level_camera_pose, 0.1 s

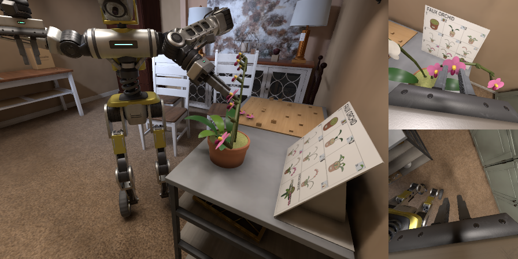R -531 78 631, 4 99 -14, -70 -7 -71, 19. L 98 155 559, 77 59 -23, -29 2 -96, 26. Base. Camera 1244, 0 46 89, 100 0 0
R367520408504599486430493429019 L525539390577559477471502404026 B500500500

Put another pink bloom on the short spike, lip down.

L519534396574564478470501404026
